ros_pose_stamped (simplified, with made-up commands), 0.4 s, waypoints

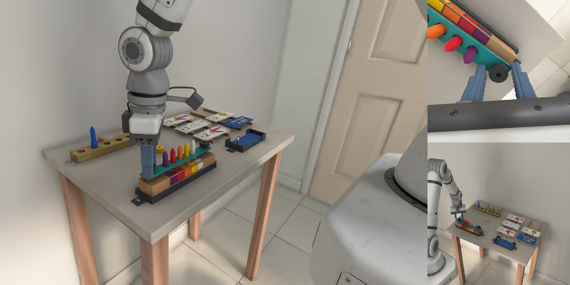R 496 209 829, 1 1 -100, -77 64 0, 35. Base. Camera 104 443 1090, 62 -67 -41, -70 -71 7
pose: {position: {x: 0.4960, y: 0.2090, z: 0.8289}, orientation: {x: -0.423, y: 0.906, z: 0.002, w: 0.005}}
gripper: {position: 0.0347}
base: {forward: 0.0000, left: 0.0000, turn_left: 0.000}

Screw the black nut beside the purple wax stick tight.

pose: {position: {x: 0.4962, y: 0.2091, z: 0.8294}, orientation: {x: -0.801, y: 0.598, z: -0.001, w: 0.005}}
